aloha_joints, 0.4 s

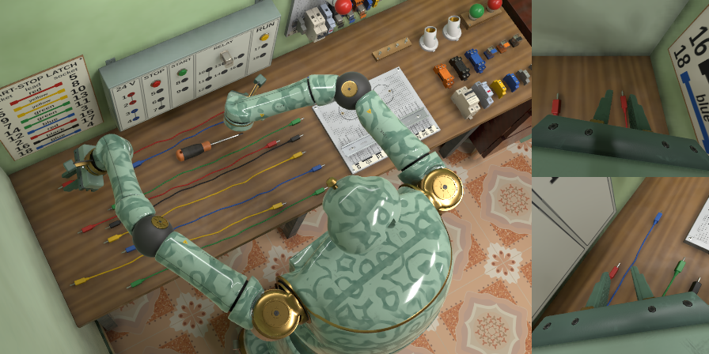R joints 107 4 -120 72 -140 106 -89, 617 -124 876, 33 -53 -78, -82 -58 4, 37. L joints 105 24 -130 49 -129 78 -100, 705 421 868, 28 61 -74, 91 -42 0, 27. Torso joints 256. Base. Camera 17 493 2606, 21 -27 -94, -60 -79 10
[1.830, 0.424, -2.263, 0.863, -2.249, 1.367, -1.742, 0.25, 1.876, 0.065, -2.086, 1.254, -2.437, 1.849, -1.547, 0.34, 0.256, 0.000, 0.000, 0.000]

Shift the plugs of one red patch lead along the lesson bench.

[1.767, 0.362, -2.237, 0.701, -2.214, 1.331, -1.809, 0.25, 1.804, -0.014, -2.113, 1.059, -2.479, 1.844, -1.529, 0.34, 0.256, 0.000, 0.000, 0.000]
